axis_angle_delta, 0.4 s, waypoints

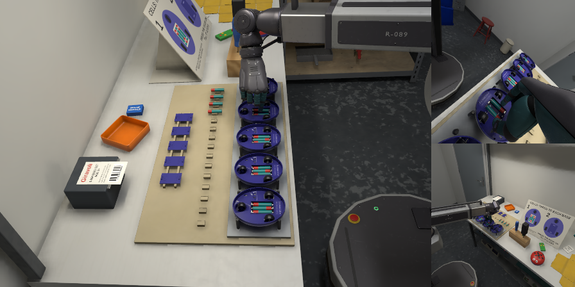R 562 -108 70, 1 -12 -99, -12 99 -12, 13, tips 15 25 122, 15 70 123, 6 37 87, -9 31 78, -18 33 70. Base. Camera 546 790 778, 13 -71 -69, -99 -8 -10

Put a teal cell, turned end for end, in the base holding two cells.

position: 1.5 -0.2 1.4; rotation: 0.71 0.19 -0.68 1.5; gripper: 1.0; thumb: 0.0 0.1 0.0; index: 0.0 -0.4 0.0; middle: 0.0 0.0 0.0; ring: 0.0 -0.1 -0.1; little: 0.1 0.0 0.1
base: 0.0 0.0 0.0
